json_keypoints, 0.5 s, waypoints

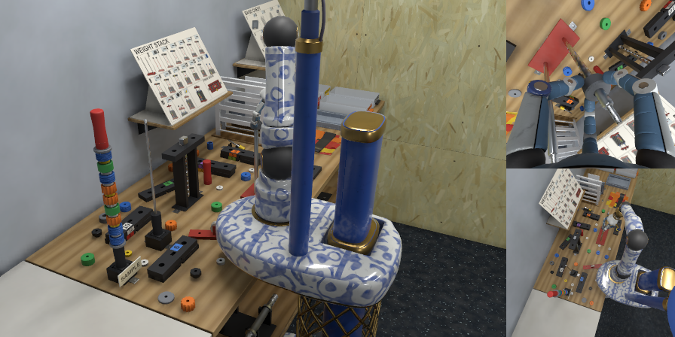R 272 -323 298, 35 19 -92, 89 23 39, 34, tips 0 -19 144, 25 13 146, -25 12 146. Base. Camera -401 1126 955, 39 -80 -46, -90 -44 0
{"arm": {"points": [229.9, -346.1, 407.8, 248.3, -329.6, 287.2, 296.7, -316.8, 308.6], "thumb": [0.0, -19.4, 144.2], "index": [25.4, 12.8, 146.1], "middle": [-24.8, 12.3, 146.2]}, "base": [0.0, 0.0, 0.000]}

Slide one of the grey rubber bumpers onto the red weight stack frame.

{"arm": {"points": [217.8, -350.0, 287.4, 256.3, -328.2, 174.3, 287.9, -319.8, 193.0], "thumb": [0.0, -17.5, 143.5], "index": [14.0, 8.0, 142.3], "middle": [-13.0, 7.7, 142.0]}}
